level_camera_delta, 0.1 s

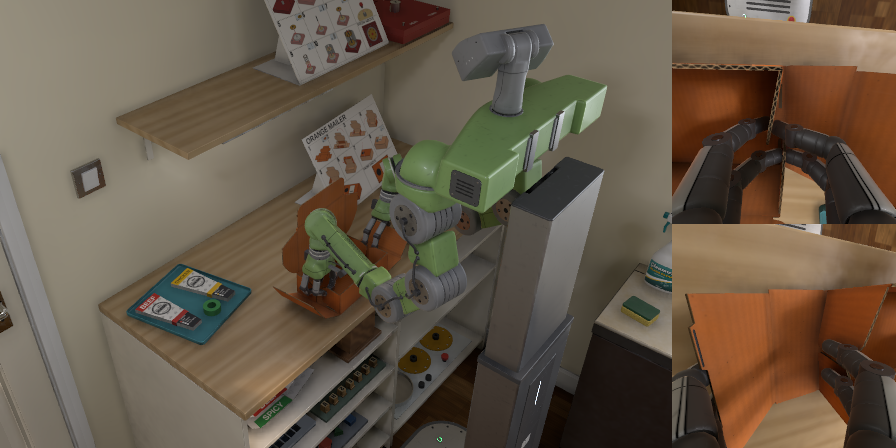R 134 1326 1741, -17 96 -23, -58 -29 -76, 88, tips 18 -53 147, 18 51 147, -18 53 147, -18 -54 147. L -53 1312 1491, -5 100 5, -61 1 -80, 0, tips 18 -7 137, 18 -21 147, -18 -6 140, -18 7 139. Base. Camera 1357, 0 58 81, 100 0 0

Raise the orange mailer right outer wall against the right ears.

R488499486501500499502t500501500i500502500m500500500r500500500 L500511499498500499500t500486489i500517495m500511496r500490496 B500500500
